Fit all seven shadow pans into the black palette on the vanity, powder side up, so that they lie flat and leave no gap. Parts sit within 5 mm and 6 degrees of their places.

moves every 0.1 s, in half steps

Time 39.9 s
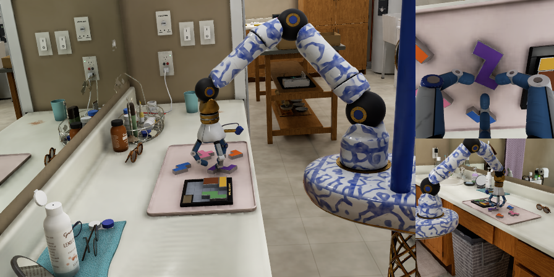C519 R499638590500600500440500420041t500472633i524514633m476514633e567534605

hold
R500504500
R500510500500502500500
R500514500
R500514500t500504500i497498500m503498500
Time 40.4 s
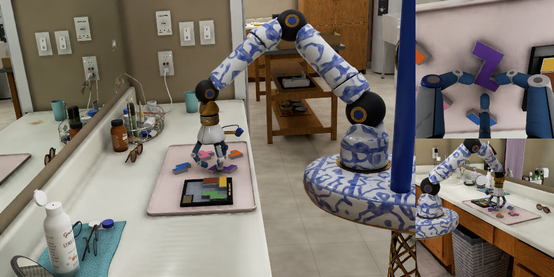C519 R499640590500600500439500421041t500472633i524514633m476514633e566534605

R500510500t500506500i496497500m505497500
R500506500i496497500
Rt500499500i495497500m505497500
Ri499499499m501499499
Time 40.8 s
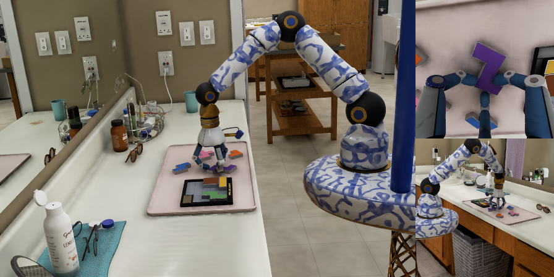C519 R499641590500600499439500421031t500476633i521512633m481511633e565535605

Rt500501499i497498498m503498498
Rt500504498i496498497m504498497
hold
Rt500504499i495497498m504498498
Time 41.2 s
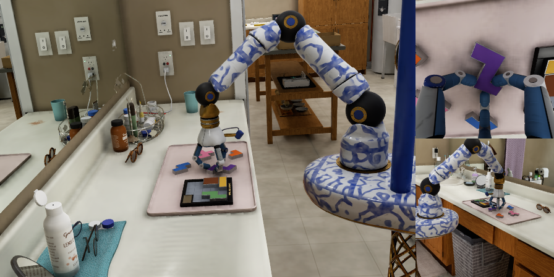C519 R499641590500600500439500421028t500476632i519511632m482510631e565535605

hold
hold
R500492500
R500486500
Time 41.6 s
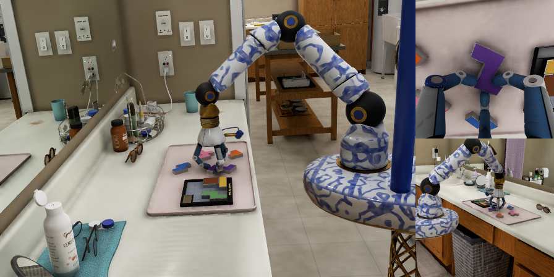C519 R498641590500600500439500421028t500477632i519511633m483510632e565535605

R500478498500502500500
R497472494500506500500
R494470481500514500500
R488474465500522500500i494497496
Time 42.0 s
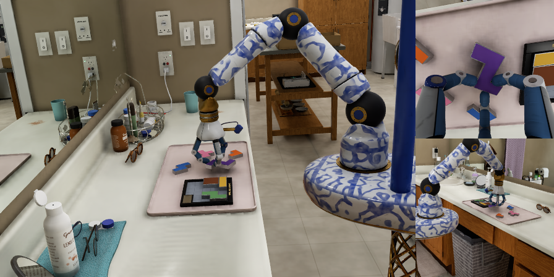C519 R498635588500600499435500424028t500477632i519511633m483510632e567532603

R483482448500534500500
R477490432500546500500
R473498418500556500500t500503498i493496496m506498498
R471502411498560500500t500504497i492496495m506498497
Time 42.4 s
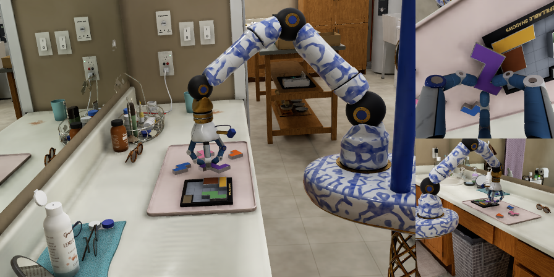C519 R493633574500600499414499449028t500477632i519511632m482510632e562533594

R470506409498562500500t500504498m507498497
R473508410498560500500
R473508418500554500500
R479506430500548500500
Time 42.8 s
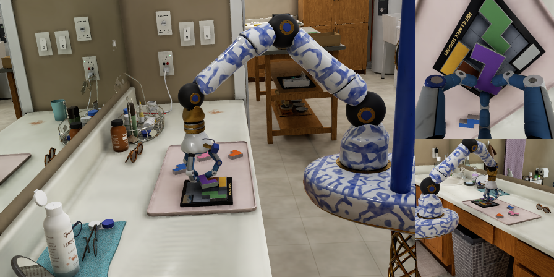C519 R487634554500600497400500491027t500477632i519511632m483510632e555536583

R483506450498536500500
R488504465498524500500
R494502483500512502500
R499500492500504502500t500502499i494497497m505500498
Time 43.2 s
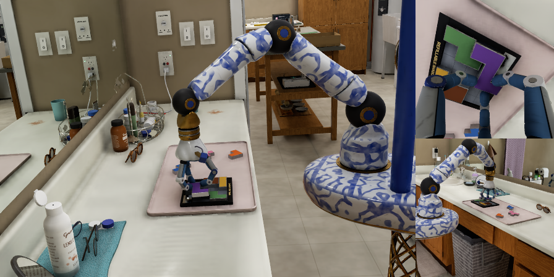C519 R485635546500600496401500511027t500477632i519511632m483510632e552538577

hold
hold
Ri493497496
hold
hold
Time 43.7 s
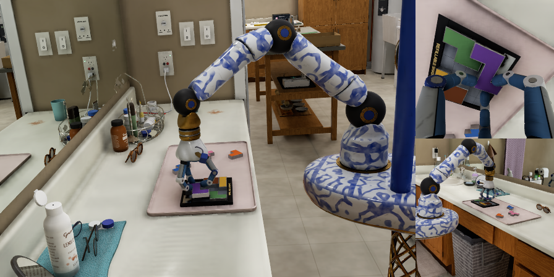C519 R485635546499600496401500511028t500477632i519511633m483510632e553538577

R500500502500502502500
R500502504500504504500
R502506502500504504500
R502508502
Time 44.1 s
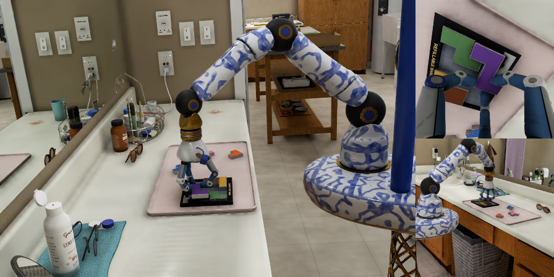C519 R485636546497600496401498513028t500477632i519511633m483510632e553537577

R500510500
R500510500
R500510500
R502510500t500501500e497504508
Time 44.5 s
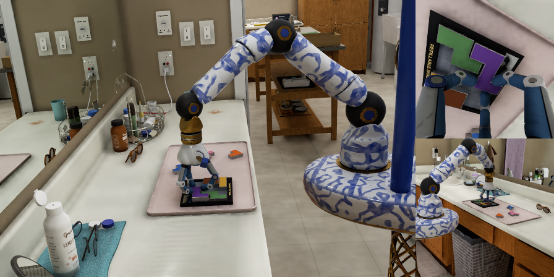C519 R485639546497600496401497513028t500477632i519511633m483510632e553538577

R502508500i492497495
R500506500
R500502500
hold
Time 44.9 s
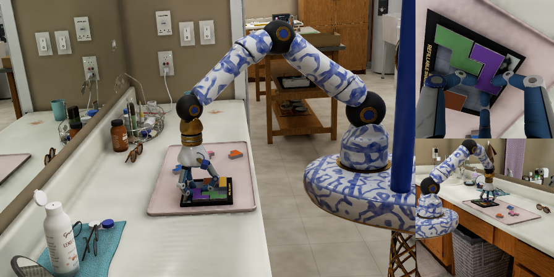C519 R485640546497600496401498513028t500477632i519511632m483510632e552539578

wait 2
Rt500501500i496498498m503500499
Rt500499500i499500500m501500500
Ri501501500m499501500
Rt500498500i502501500m498501500
Rt500498500i502501500m497501500
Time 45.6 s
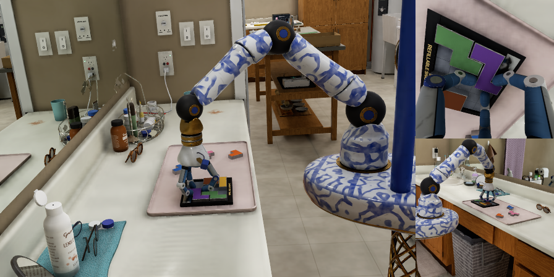C519 R485640546497600496401498513030t500476633i520512633m482511632e552539578

Rt500497500i502501500m497501500
Rt500499500m497502500
R500500500
Rm498501500
hold
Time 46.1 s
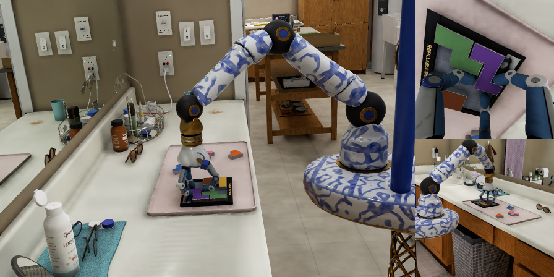C519 R485640546497600496401498513036t500474633i522513633m477513632e552539578

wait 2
R500494500
R500486502500500502500
R505480508499504506500
R510474515495508515500
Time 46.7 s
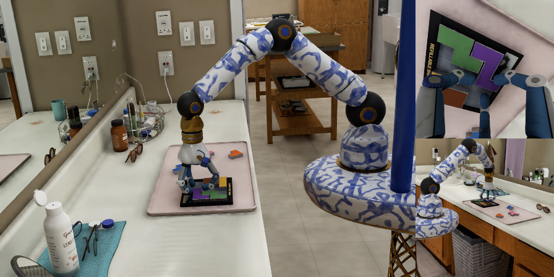C519 R485637547495600496401496514036t500474633i522513633m477513632e554537578

R517474532494516525500
R529478551493524533500
R540484572490534537500
R547486588490542537500
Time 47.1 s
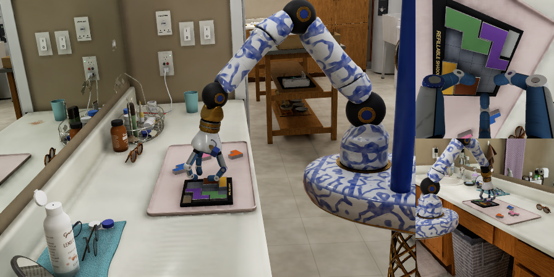C519 R490633557471596493409475532036t500474633i522513633m477513632e570524581

R550488597489546533500
R553490601491548525500
R553494607491550513500
R553500607492552499500
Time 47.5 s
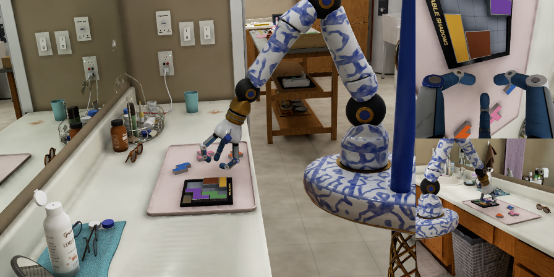C519 R501630580453588500432463564036t500474633i522513633m477513632e586516581

R551508607490552485500
R547514606489550473500
R545518602488546465500
R540520592486544459500
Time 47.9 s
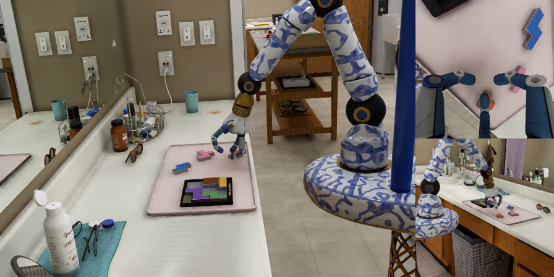C519 R512634603470595507456479587036t500474633i522513633m477513632e587517587

R532518577486538459500
R524516562486530463500
R516512543491518473500
R510508523494510483500
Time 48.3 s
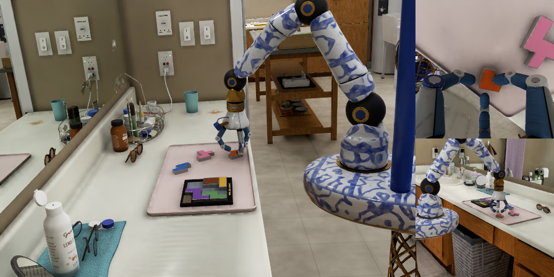C519 R518637617496600501474498596036t500474633i522513633m477513632e578522595

R505502508
R500500502500502496500
hold
R500500500500500500500
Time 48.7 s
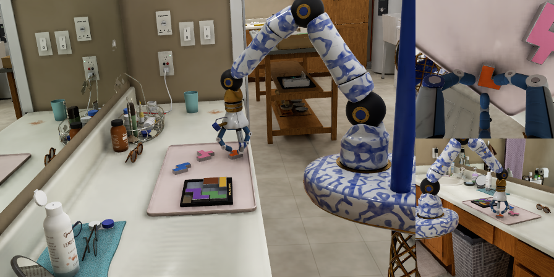C519 R518638618500600500476500597036t500474633i522513633m477513632e576524596

hold
hold
hold
R500504500
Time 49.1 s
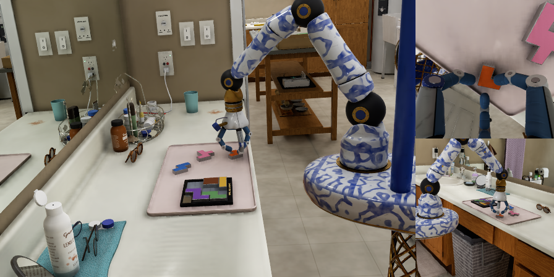C519 R519638618500600500476500597036t500474633i522513633m477513632e577523596

R500508502500498500500
R500512502
R500514502t500503500i497498500m502499500e497506512
R500510502t500506500i496497500m504498500
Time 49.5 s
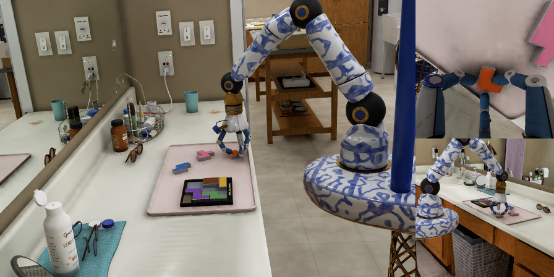C519 R519641619500600500475500597033t500475633i521512633m478513632e576524597

R500506502i496497500
Rt500504500i496498500m504498500
Rt500498500i499500500m504498500
Rt500500499i497498498m502499499
Rt500502498i494496496m504498497
Rt500505498i492495495m506497496
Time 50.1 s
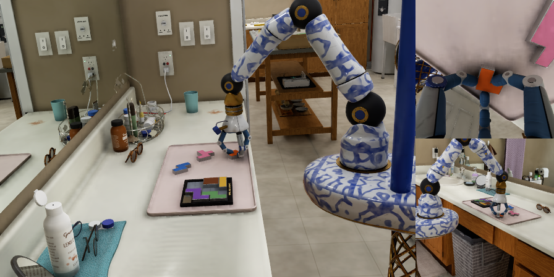C519 R518641619500600500475500597027t500478632i519511633m482510632e575525598

Rt500504498
Rt500502499i494497497m504498498
hold
R502498500
R502494500
R500486500
R498476498500498500500
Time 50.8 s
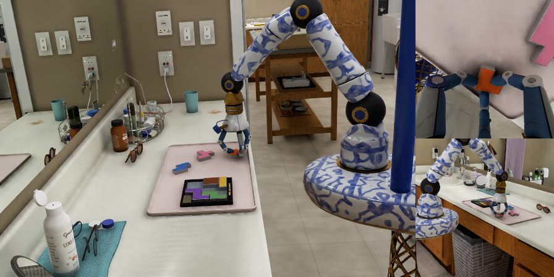C519 R519640619500600500475500597027t500478632i519511633m481510632e576524597

R496470496500494500500
R491468489500484500500
R486472479500472500500
R479480468500458500500
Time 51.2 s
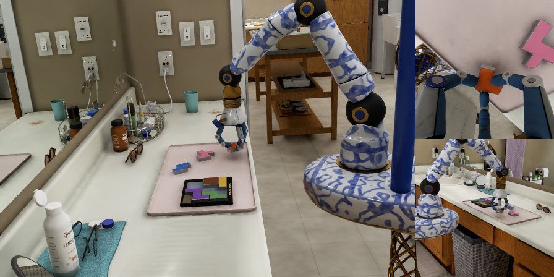C519 R517633616500600500464500593027t500478632i519511633m481510632e579522595

R474490460498446500500
R469496455498436500500
R465500449498430502500t500504498i494496496m505498497
R464500447498426502500i493496496m506498497
